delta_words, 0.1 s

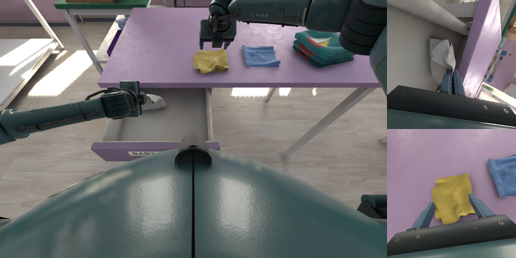R 77 337 597, 0 82 58, 100 0 0, 81. L -201 440 435, -1 63 78, 1 -78 63, 4. Base. Head 0 57. Camera 1248, 0 84 54, 100 0 0

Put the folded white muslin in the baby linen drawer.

L down 10 near 16 tipnear 3 close 4 B500500500
